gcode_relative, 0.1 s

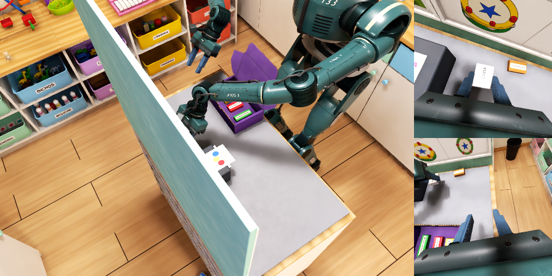R 486 -189 929, 66 10 -74, 15 -99 0, 44. L 674 38 865, 53 5 -85, 10 -99 1, 39. Base. Camera 869 644 1859, -23 -48 -85, -85 52 -6

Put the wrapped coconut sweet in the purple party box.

T2 G91 G1 X-22.8 Y-2.7 Z7.3 A-0.1 B-0.1 C7.0 S28.9
